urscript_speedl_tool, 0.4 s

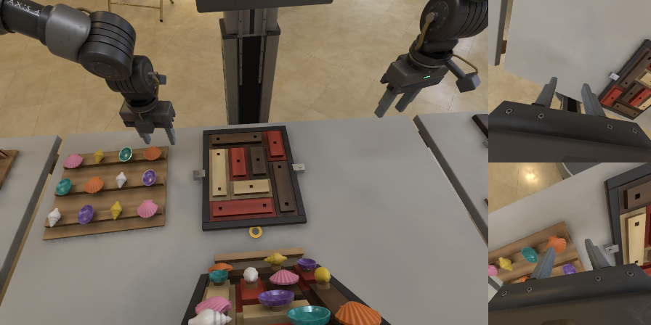R -222 527 415, 0 100 0, 100 0 -3, 57. L 344 413 419, 0 100 0, -95 0 -32, 47. Camera 1393, 1 84 54, 100 -1 0

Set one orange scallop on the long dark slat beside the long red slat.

speedl(in_tool([-0.010, -0.072, 0.025, -0.01, 0.01, -0.27]), a=5) # right
rq_move(122) # right
speedl(in_tool([0.000, 0.000, 0.000, 0.00, 0.00, 0.00]), a=5) # left
rq_move(145) # left
